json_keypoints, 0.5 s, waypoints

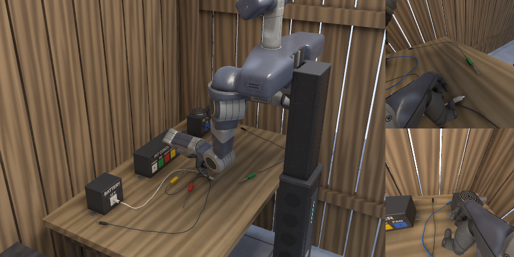R 463 -343 132, 24 41 -88, 86 -50 0, 12, tips 17 28 107, 17 66 108, 6 44 74, -10 40 66, -21 39 60. L 311 -88 24, -45 11 -88, 23 97 0, 11, tips 18 -28 106, 17 -66 108, 6 -43 74, -10 -40 66, -22 -39 60. Base. Camera -475 1344 1048, 47 -77 -44, -86 -51 -1
{"right": {"points": [434.0, -392.8, 237.7, 448.7, -335.4, 132.1, 476.4, -351.5, 132.1], "thumb": [17.2, 27.9, 106.6], "index": [17.5, 66.1, 108.2], "middle": [6.4, 43.8, 74.1], "ring": [-9.8, 40.0, 65.8], "little": [-21.1, 39.4, 59.7]}, "left": {"points": [365.3, -100.9, 130.6, 314.4, -72.8, 24.5, 307.2, -102.9, 24.5], "thumb": [17.6, -28.3, 106.1], "index": [17.4, -65.5, 107.7], "middle": [6.4, -43.0, 73.6], "ring": [-10.1, -40.4, 66.2], "little": [-21.7, -39.1, 59.9]}, "base": [0.0, 0.0, 0.000]}

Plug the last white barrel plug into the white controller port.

{"right": {"points": [434.8, -391.9, 238.3, 448.4, -334.6, 132.4, 476.5, -350.9, 132.2], "thumb": [17.2, 28.0, 106.6], "index": [17.1, 66.6, 108.1], "middle": [6.4, 43.9, 73.6], "ring": [-9.9, 40.1, 65.6], "little": [-21.7, 39.5, 59.2]}, "left": {"points": [337.9, -94.7, 109.1, 286.9, -65.6, 3.3, 279.5, -96.2, 3.2], "thumb": [17.1, -28.1, 106.0], "index": [17.3, -65.3, 107.6], "middle": [6.4, -43.5, 72.6], "ring": [-10.1, -40.5, 66.3], "little": [-21.5, -39.1, 59.9]}, "base": [0.1, -0.6, 0.000]}
